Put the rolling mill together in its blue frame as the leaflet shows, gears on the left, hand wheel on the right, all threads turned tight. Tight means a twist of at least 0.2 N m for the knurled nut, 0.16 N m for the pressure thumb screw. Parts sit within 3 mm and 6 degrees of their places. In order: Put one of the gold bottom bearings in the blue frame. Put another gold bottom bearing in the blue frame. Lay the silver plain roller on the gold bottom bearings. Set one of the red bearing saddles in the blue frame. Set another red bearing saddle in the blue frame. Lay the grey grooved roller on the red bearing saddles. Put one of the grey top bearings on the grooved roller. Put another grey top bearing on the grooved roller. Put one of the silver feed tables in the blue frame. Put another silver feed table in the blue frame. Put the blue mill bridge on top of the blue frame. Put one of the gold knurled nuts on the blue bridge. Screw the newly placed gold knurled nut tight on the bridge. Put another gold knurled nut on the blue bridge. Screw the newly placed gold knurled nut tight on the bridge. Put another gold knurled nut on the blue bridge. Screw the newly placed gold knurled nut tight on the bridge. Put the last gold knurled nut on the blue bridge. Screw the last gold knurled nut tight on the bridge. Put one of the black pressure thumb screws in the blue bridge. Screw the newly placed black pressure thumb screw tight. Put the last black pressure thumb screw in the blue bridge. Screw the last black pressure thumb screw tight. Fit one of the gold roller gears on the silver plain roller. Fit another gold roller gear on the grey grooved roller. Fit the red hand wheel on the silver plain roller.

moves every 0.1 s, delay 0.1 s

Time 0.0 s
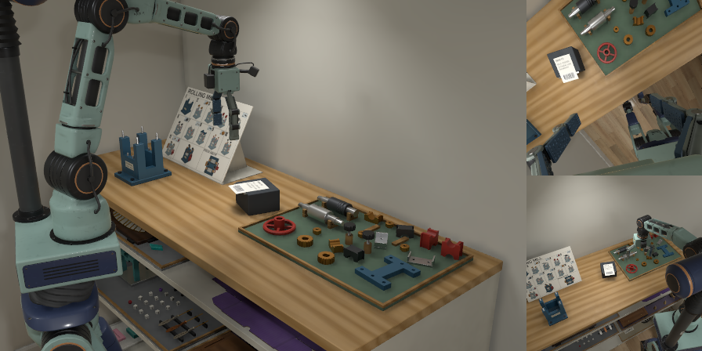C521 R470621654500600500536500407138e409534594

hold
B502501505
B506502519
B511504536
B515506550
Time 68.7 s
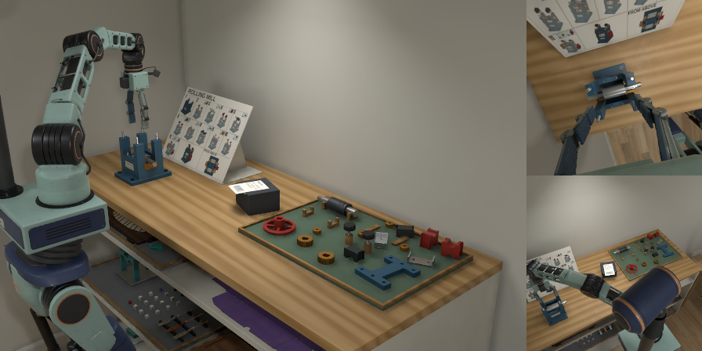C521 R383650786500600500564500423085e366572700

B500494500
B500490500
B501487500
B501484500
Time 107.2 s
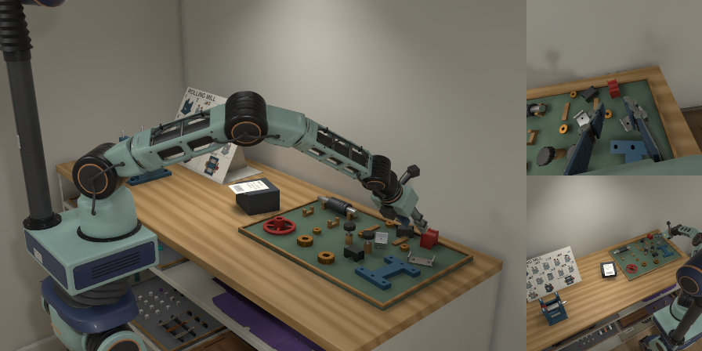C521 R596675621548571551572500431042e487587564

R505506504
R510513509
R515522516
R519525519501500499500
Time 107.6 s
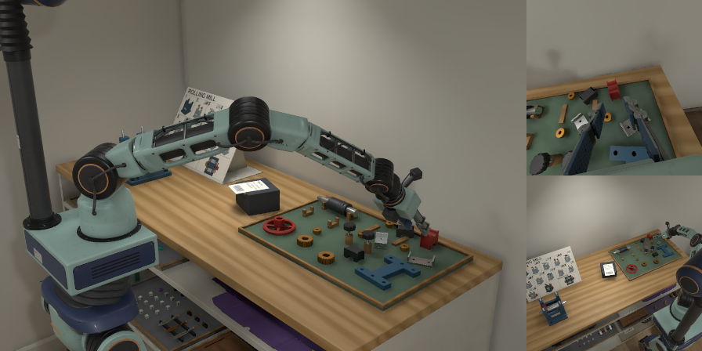C521 R600681625548571551572501431042e490594568

R518525518
R516523516
R512516512
R508512508
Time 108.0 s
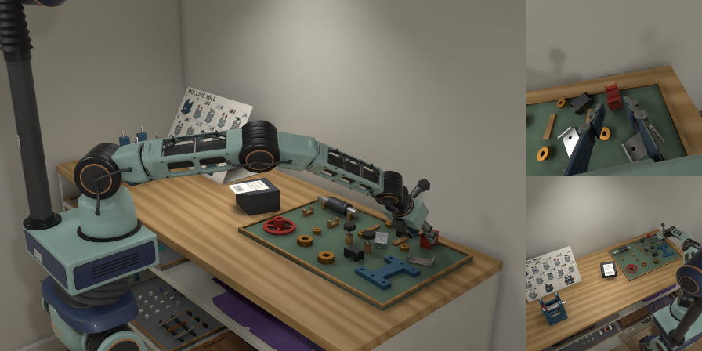C521 R607690632548571552573501431042e494609576

R504506504
hold
hold
R500499500500500500476
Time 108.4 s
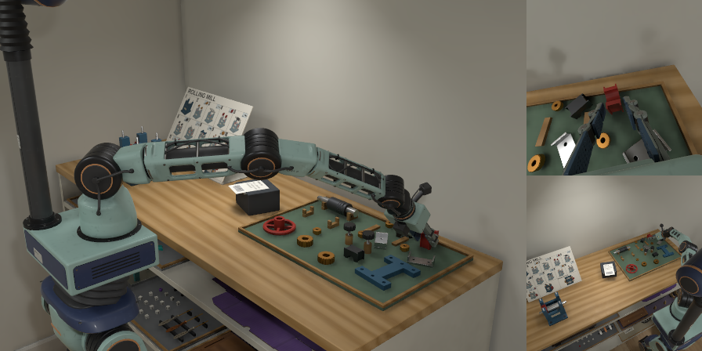C521 R608692633549570552572501431042e494612578

hold
hold
hold
hold
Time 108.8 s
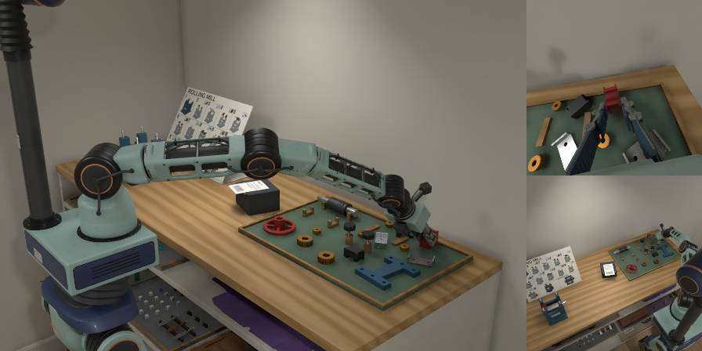C521 R608692633549570552572501431028e494612578

hold
R500497500
R500493500
R500485500
R500480500
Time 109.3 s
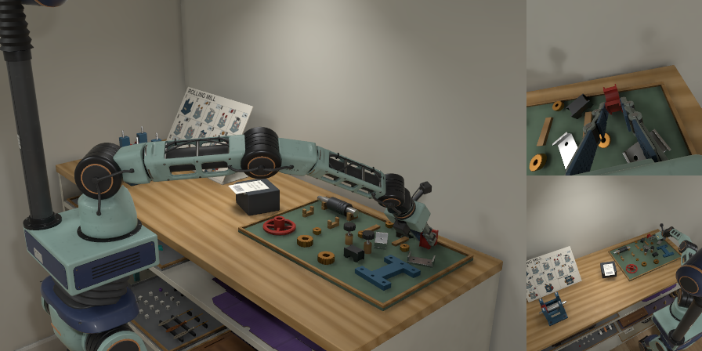C521 R608690633548571552573501431028e494609578

R500482499
R500488500
R500495500
hold
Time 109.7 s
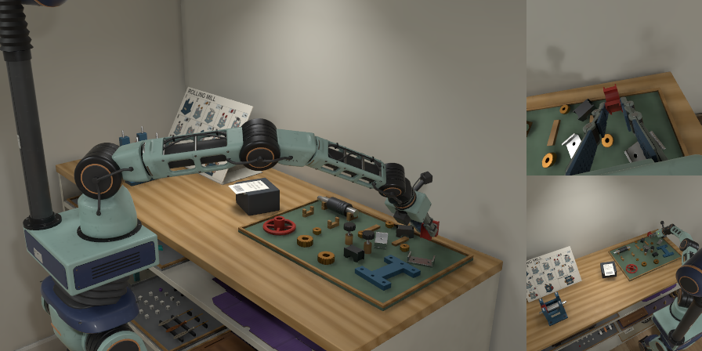C521 R608684633548571552573501431028e494606578

hold
hold
Re501498505
hold
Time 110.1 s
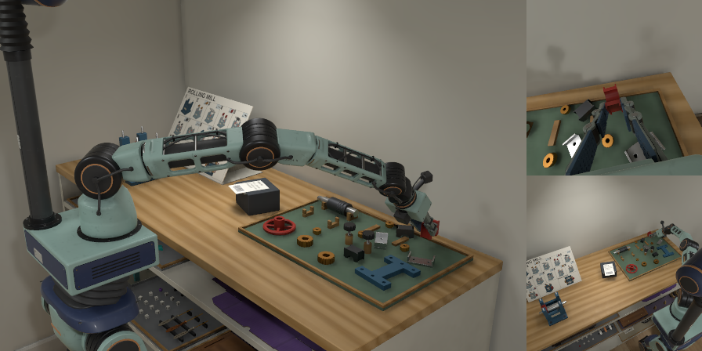C521 R608684633548571552573501431028e494606579

Re500496510
hold
Re499496511
R500499499
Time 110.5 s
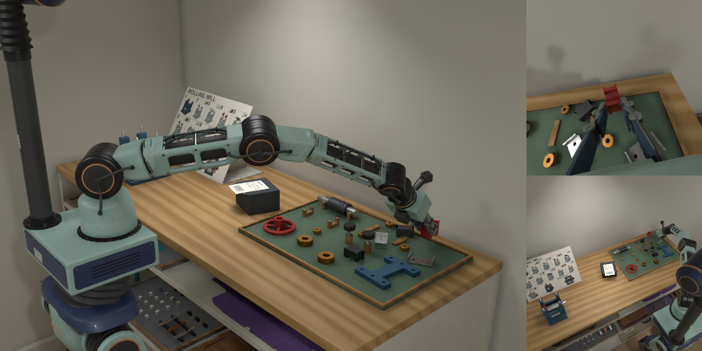C521 R608684633548571552573501431028e493605581

hold
hold
R499491500
R497483503
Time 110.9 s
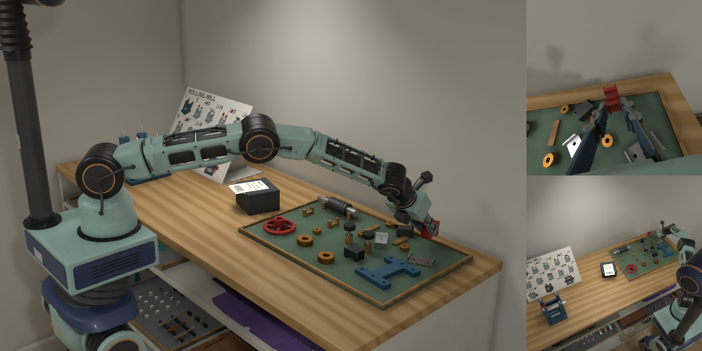C521 R608684633548571552573501431028e493604583

R485475512500501500500
R472473523
R462472531
R458475534
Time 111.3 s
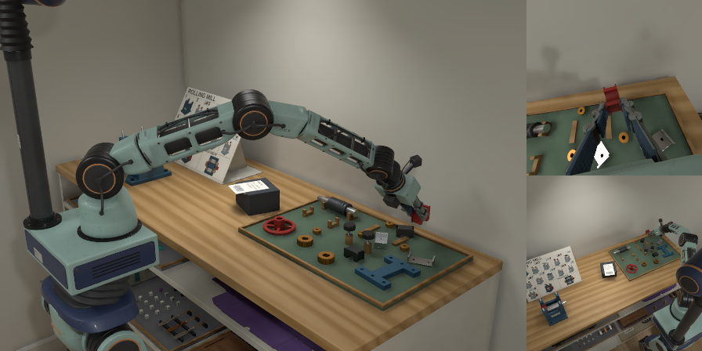C521 R600673640550570551572500430028e489590584

R457477536500500501500
R456476537500501501500
R456476537
R456476536500500500500
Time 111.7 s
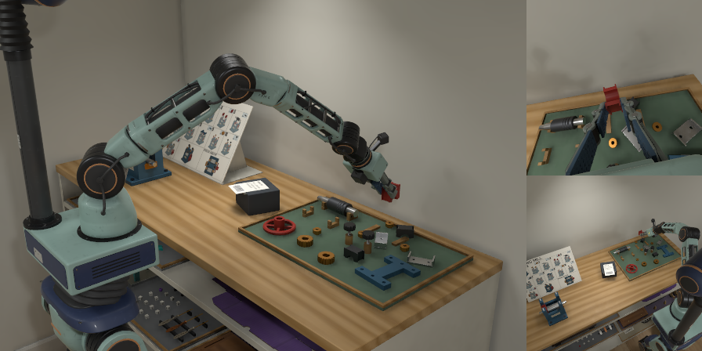C521 R581663656550571550571500429028e479571589

R457477536
R456476537
R456476537500501501500
R456477536
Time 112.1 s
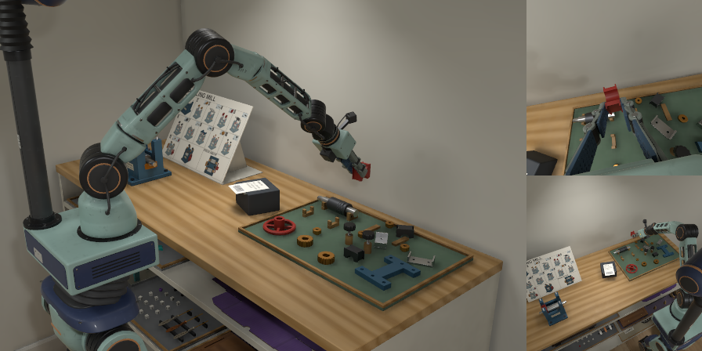C521 R559652674550571550570501429028e462555599

R455478537500501500500
R456479535
R454481535
R453483535500501500500
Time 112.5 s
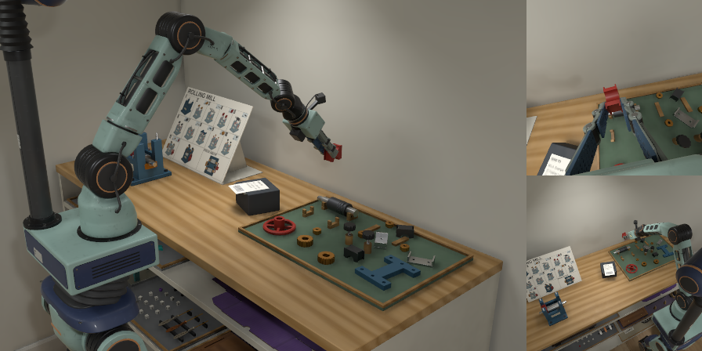C521 R541644688551571549569501428028e449548608

R452483536500501499500
R452484535
R450486534
R449488534500501500500
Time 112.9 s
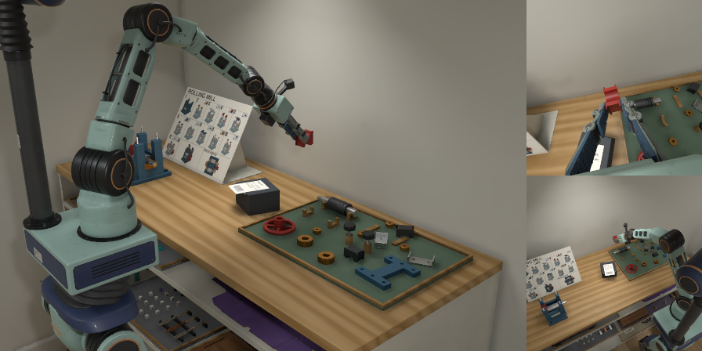C521 R517637705551571549569501427028e424544621

R448489533
R448491534500501499500
R448493532e448512519
R447494532
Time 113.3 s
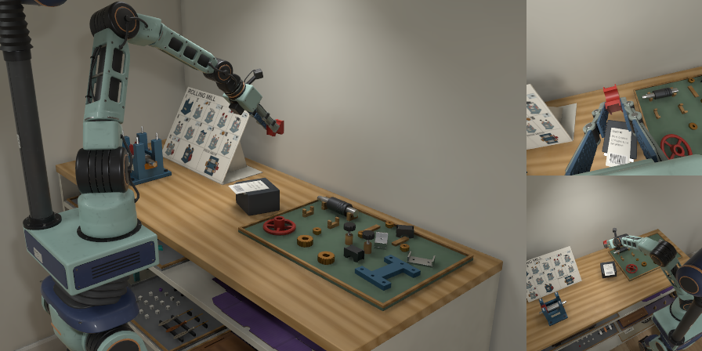C521 R495633719552571547567500426028e401547630

R446495531501500499500
R446497530501501499500
R446499529
R445501529
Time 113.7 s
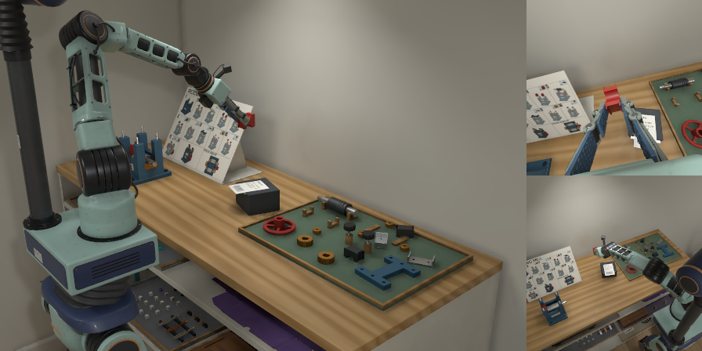C521 R471632732553571547566500425028e381554635

R445502528500501499500
R445503527
R445504527
R446504526501500500500
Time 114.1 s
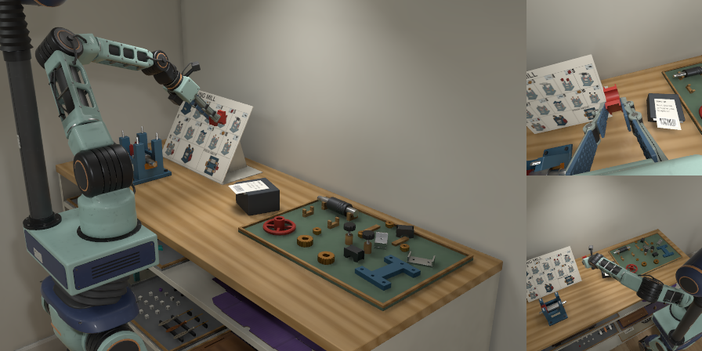C521 R449634743554571546565499424028e369563637

R446504526e473529506
R445504526501500500500e477529507
R445504527501501500500
R446504526
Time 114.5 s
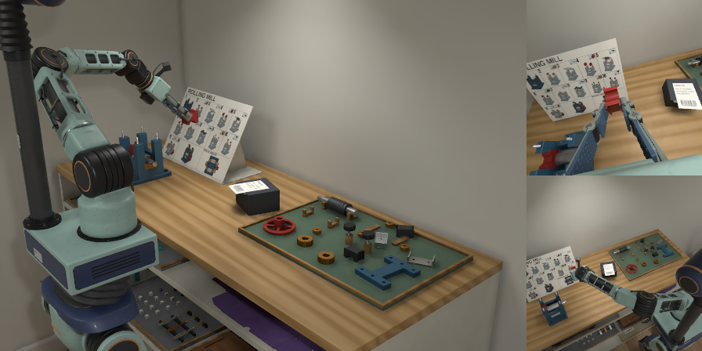C521 R422636756554571545564500423028e356579641

R446505526
R446505526500500500500
R448508526
R452513524501500500500
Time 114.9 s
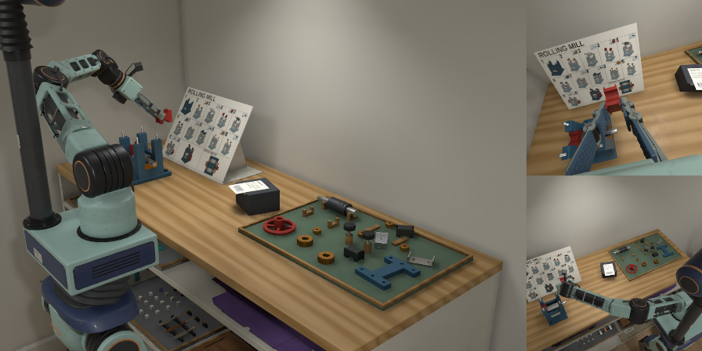C521 R398639767555571544563499423028e356592648

R465521518
R478527511
R490524506
R497517502
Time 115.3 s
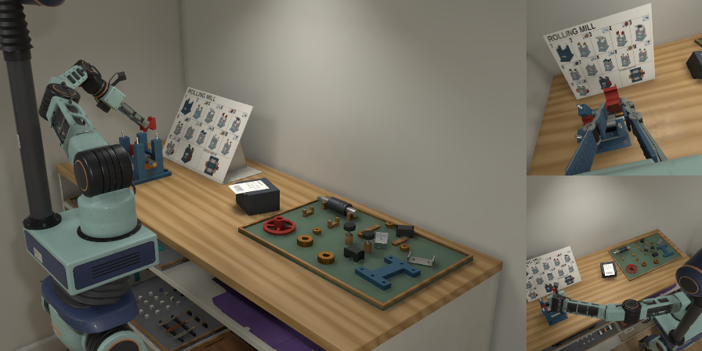C521 R387649772555571545563500422028e359602654

R500510500
R500506500
hold
hold
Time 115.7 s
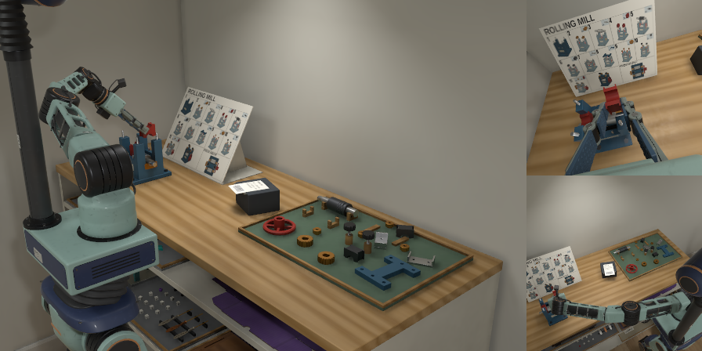C521 R387653773555571545563500423028e358604654

hold
hold
R500499499
hold
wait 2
